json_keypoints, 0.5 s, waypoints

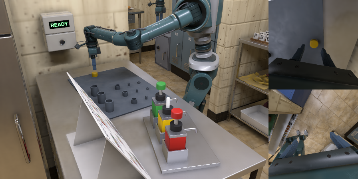R 332 -379 1088, 0 0 -100, 0 -100 0, 110. L 590 269 953, 0 -1 -100, 46 -89 0, 55. Base. Camera -52 1500 1475, 27 -85 -45, -96 -29 -2
{"right": {"points": [331.5, -379.1, 1208.4, 331.6, -314.1, 1088.4, 331.6, -444.1, 1088.4]}, "left": {"points": [590.1, 269.7, 1073.1, 606.9, 235.3, 953.3, 572.3, 302.4, 952.9]}, "base": [0.0, 0.0, 0.000]}

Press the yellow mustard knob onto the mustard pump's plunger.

{"right": {"points": [332.0, -379.8, 1208.0, 332.0, -314.7, 1088.0, 332.0, -444.7, 1087.9]}, "left": {"points": [593.2, 269.1, 1060.0, 609.9, 234.8, 940.1, 575.4, 301.8, 939.8]}}
